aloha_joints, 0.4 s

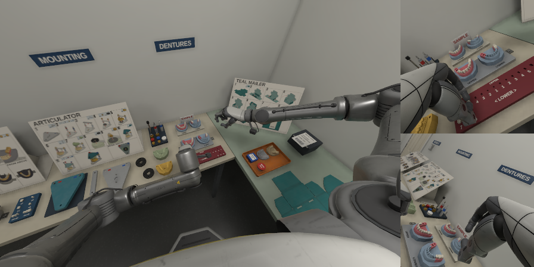R joints 61 78 -86 117 115 6 -35, 621 -234 1020, 33 40 -85, 54 66 52, 6, tips 17 35 123, 19 66 124, 7 47 80, -10 44 71. L joints 35 16 -72 109 -1 -94 93, 516 -55 886, 4 -13 -99, -99 -14 -2, 0, tips 18 -41 122, 19 -61 124, 7 -47 76, -11 -44 68. Torso joints 829. Base. Head -12 48. Camera 131 -19 1526, 65 -14 -75, -21 -98 0
[0.605, 0.279, -1.252, 1.895, -0.023, -1.643, 1.622, 0.00, 0.018, -0.041, 0.122, 0.019, -0.061, 0.124, 0.007, -0.047, 0.076, -0.011, -0.044, 0.068, 1.066, 1.368, -1.492, 2.044, 2.002, 0.105, -0.617, 0.05, 0.017, 0.035, 0.123, 0.019, 0.066, 0.124, 0.007, 0.047, 0.080, -0.010, 0.044, 0.071, 0.829, 0.000, 0.000, 0.000, -0.216, 0.843]

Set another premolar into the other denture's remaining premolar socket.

[0.766, 0.358, -1.243, 1.820, 0.231, -1.296, 1.320, 0.01, 0.018, -0.043, 0.121, 0.020, -0.059, 0.123, 0.007, -0.047, 0.076, -0.011, -0.044, 0.067, 1.067, 1.369, -1.492, 2.045, 2.002, 0.105, -0.616, 0.05, 0.017, 0.034, 0.123, 0.019, 0.066, 0.124, 0.007, 0.047, 0.080, -0.010, 0.044, 0.072, 0.829, 0.000, 0.000, 0.000, -0.216, 0.843]
